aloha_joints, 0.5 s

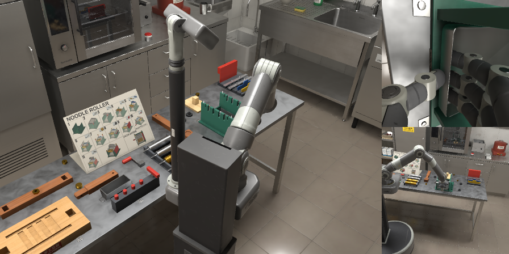R joints -6 50 8 96 37 36 -118, 654 255 887, 10 50 -86, 14 85 51, 0, tips 0 -12 175, 30 10 178, 0 9 178, -30 9 178. Torso joints 815. Base. Camera -876 -478 2115, 66 47 -59, 58 -81 1
[-0.098, 0.865, 0.141, 1.669, 0.638, 0.636, -2.063, 0.00, 0.000, -0.012, 0.175, 0.030, 0.010, 0.178, 0.000, 0.009, 0.178, -0.030, 0.009, 0.178, 0.815, 0.000, 0.000, 0.000]

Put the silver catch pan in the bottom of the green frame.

[-0.094, 0.880, 0.152, 1.663, 0.653, 0.624, -2.074, 0.00, 0.000, 0.003, 0.169, 0.030, -0.006, 0.170, 0.000, -0.008, 0.169, -0.030, -0.006, 0.170, 0.815, 0.000, 0.000, 0.000]
